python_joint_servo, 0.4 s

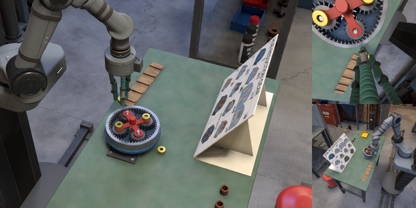R joints 39 -82 17 123 -12 46 56, 396 99 81, 0 0 -100, -44 -90 0, 26. Torso joints 752. Base. Camera 858 -919 1135, -22 68 -70, 94 34 3
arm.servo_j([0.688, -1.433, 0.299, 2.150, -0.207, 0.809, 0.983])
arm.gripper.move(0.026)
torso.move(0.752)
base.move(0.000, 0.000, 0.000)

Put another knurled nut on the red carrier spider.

arm.servo_j([0.674, -1.391, 0.249, 2.140, -0.230, 0.878, 0.200])
arm.gripper.move(0.020)
